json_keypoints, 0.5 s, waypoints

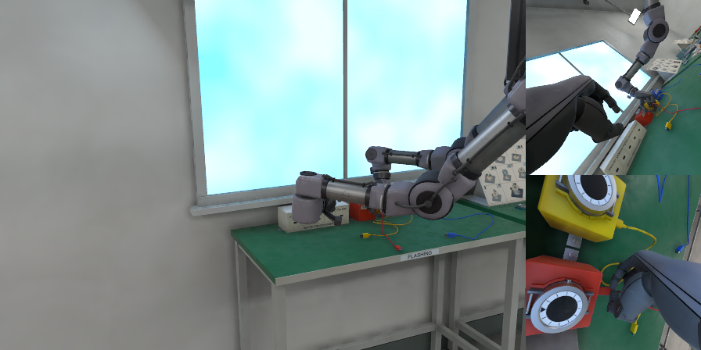R 520 -442 33, 48 45 -76, -80 -13 -59, 0, tips 15 39 109, 21 52 110, 5 44 67, -12 42 60, -27 39 54. L 559 -83 174, 12 -79 -60, 21 61 -76, 9, tips 15 -29 124, 22 -63 126, 5 -43 74, -11 -40 66, -27 -38 60. Base. Camera 163 1229 555, 43 -88 -21, -90 -43 -4
{"right": {"points": [462.8, -495.6, 123.8, 528.3, -440.8, 39.0, 512.3, -443.4, 27.2], "thumb": [14.6, 38.9, 108.6], "index": [21.3, 52.3, 109.9], "middle": [5.0, 44.4, 67.2], "ring": [-11.6, 41.6, 59.5], "little": [-27.5, 39.1, 54.0]}, "left": {"points": [544.0, 11.4, 245.9, 561.8, -74.5, 162.8, 555.8, -92.2, 184.8], "thumb": [14.8, -29.3, 124.0], "index": [21.9, -63.2, 126.0], "middle": [5.0, -43.0, 73.8], "ring": [-11.3, -40.2, 66.1], "little": [-27.1, -37.7, 59.6]}, "base": [0.0, 0.0, 0.000]}

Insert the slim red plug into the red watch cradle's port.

{"right": {"points": [468.1, -501.0, 124.1, 533.5, -446.2, 39.1, 517.5, -448.8, 27.5], "thumb": [16.4, 43.8, 106.4], "index": [21.3, 48.1, 107.6], "middle": [5.0, 44.4, 66.2], "ring": [-11.6, 41.6, 59.6], "little": [-27.5, 39.1, 54.1]}, "left": {"points": [543.6, 11.6, 245.6, 561.2, -74.2, 162.4, 555.1, -92.1, 184.6], "thumb": [14.1, -29.4, 124.2], "index": [21.6, -63.2, 126.0], "middle": [5.0, -43.4, 73.5], "ring": [-11.4, -40.2, 65.9], "little": [-27.3, -37.5, 59.0]}, "base": [-0.2, -0.1, 0.000]}
